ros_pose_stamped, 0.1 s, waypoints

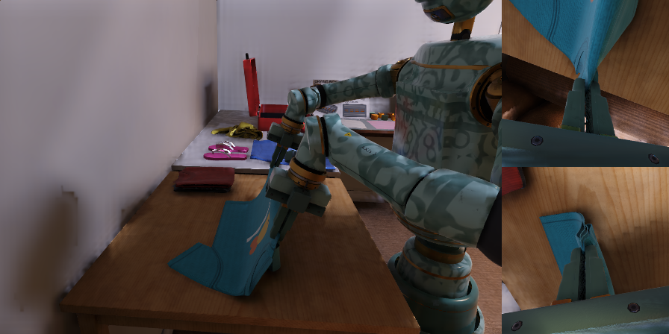R 483 -127 150, 33 1 -94, -94 -1 -33, 3. L 482 262 150, 33 0 -94, -94 0 -33, 4. Base. Camera 511 789 485, 5 -93 -35, -100 -6 2
right_pose: {position: {x: 0.4835, y: -0.1272, z: 0.1497}, orientation: {x: -0.700, y: 0.694, z: -0.116, w: 0.120}}
right_gripper: {position: 0.0035}
left_pose: {position: {x: 0.4816, y: 0.2619, z: 0.1498}, orientation: {x: -0.697, y: 0.697, z: -0.117, w: 0.119}}
left_gripper: {position: 0.0039}
base: {forward: 0.0000, left: 0.0000, turn_left: 0.000}

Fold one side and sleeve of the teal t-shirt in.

right_pose: {position: {x: 0.4692, y: -0.1280, z: 0.1355}, orientation: {x: -0.698, y: 0.693, z: -0.124, w: 0.131}}
right_gripper: {position: 0.0000}
left_pose: {position: {x: 0.4676, y: 0.2617, z: 0.1359}, orientation: {x: -0.696, y: 0.695, z: -0.127, w: 0.127}}
left_gripper: {position: 0.0000}
base: {forward: -0.0002, left: 0.0000, turn_left: 0.000}
